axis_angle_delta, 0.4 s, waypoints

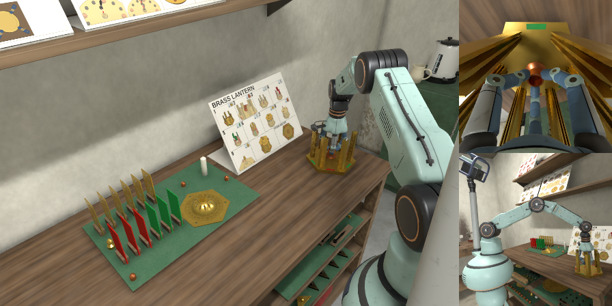R 446 -460 862, -1 0 -100, 54 -84 -1, 22, tips 0 -18 146, 16 9 146, -18 10 146. Base. Camera -53 526 1587, 61 -55 -57, -69 -72 -5

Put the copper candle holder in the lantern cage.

position: 0.0 -0.1 -0.6; gripper: 0.8; thumb: 0.0 1.6 -0.8; index: -1.8 -1.2 -1.2; middle: 2.0 -1.2 -1.2
base: -0.1 0.0 0.0
